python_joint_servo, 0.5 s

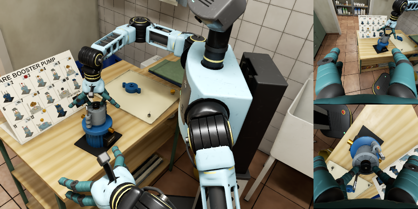R joints 91 38 -92 104 -90 89 -122, 455 -115 1004, 1 -1 -100, 99 14 0, 112, tips 18 -92 116, 19 93 115, -19 24 131, -19 -24 131. L joints -20 40 66 132 -65 92 -116, 339 335 1182, 59 -68 -43, -73 -68 8, 112, tips 19 66 131, 19 -66 131, -19 -66 131, -19 66 131. Torso joints 742. Base. Camera 220 686 1670, -1 -78 -62, -100 -4 8
right.servo_j([1.587, 0.660, -1.606, 1.819, -1.573, 1.545, -2.127])
right.gripper.move(0.112)
right.move_thumb(0.018, -0.092, 0.116)
right.move_index(0.019, 0.093, 0.115)
right.move_middle(-0.019, 0.024, 0.131)
right.move_ring(-0.019, -0.024, 0.131)
left.servo_j([-0.353, 0.701, 1.150, 2.310, -1.139, 1.599, -2.024])
left.gripper.move(0.112)
left.move_thumb(0.019, 0.066, 0.131)
left.move_index(0.019, -0.066, 0.131)
left.move_middle(-0.019, -0.066, 0.131)
left.move_ring(-0.019, 0.066, 0.131)
torso.move(0.742)
base.move(0.000, 0.000, 0.000)

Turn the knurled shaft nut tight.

right.servo_j([1.569, 0.701, -1.601, 1.883, -1.590, 1.541, -2.858])
right.move_thumb(0.018, -0.092, 0.115)
right.move_index(0.019, 0.093, 0.114)
left.servo_j([-0.353, 0.701, 1.149, 2.310, -1.140, 1.599, -2.024])
